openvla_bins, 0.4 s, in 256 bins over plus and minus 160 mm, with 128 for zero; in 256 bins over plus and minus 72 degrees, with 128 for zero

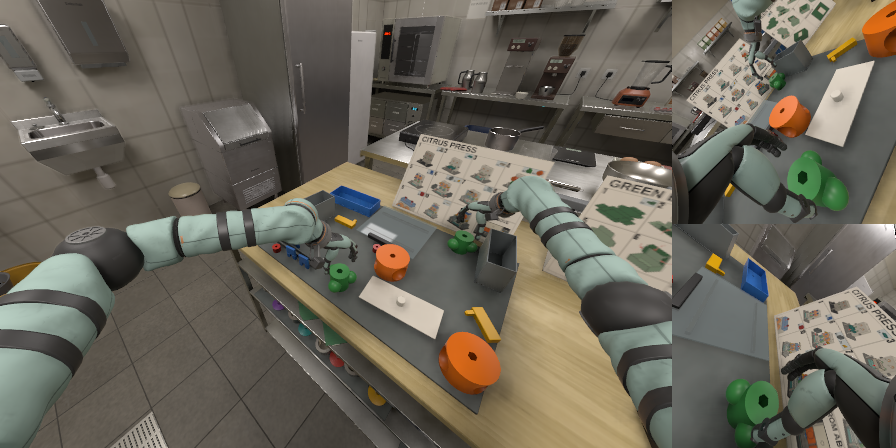R 410 11 692, 1 78 63, -22 -61 76, 68, tips 13 -1 105, 18 80 105, 4 79 105. L 11 104 586, 0 78 63, -83 35 -43, 68, tips 13 1 104, 18 -79 105, 4 -80 106. Base. Camera 548, -1 -78 -63

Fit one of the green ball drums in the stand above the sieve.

128 129 129 128 128 128 216 128 128 128 128 128 128 128 128 128 128 128 128 128 128 128 215 128 128 128 128 128 128 128 128 128 128 128 128
